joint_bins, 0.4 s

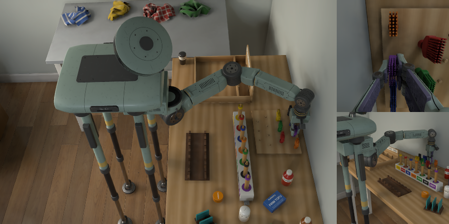R joints -34 101 92 71 79 92 54, 847 -16 56, 0 0 -100, -100 1 0, 13. Torso joints 615. Base. Camera 363 -1213 1680, -8 63 -77, 100 3 -7

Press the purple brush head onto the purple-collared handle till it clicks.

132 145 117 116 117 146 132 16 128 128 128 128
